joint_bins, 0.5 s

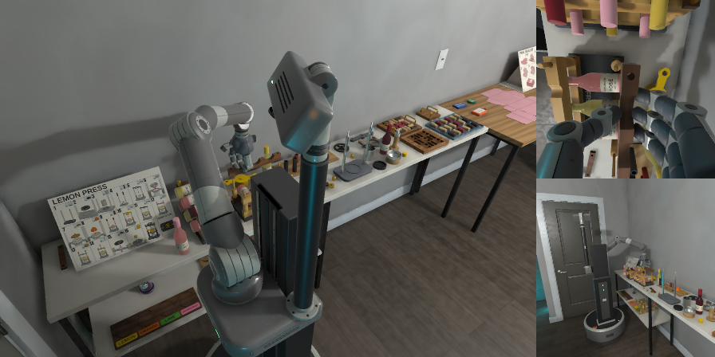R joints 90 50 -49 79 21 77 -76, -251 -581 990, 0 -7 -100, 0 -100 7, 14, tips 0 -18 174, 30 19 177, 0 19 178, -30 19 177. Torso joints 776. Base. Camera 273 565 1906, -39 -68 -62, -86 50 -1

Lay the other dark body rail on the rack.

124 119 129 149 137 110 123 0 128 128 128 128 128 128 128 128 128 128 128 128 128 128 128 128
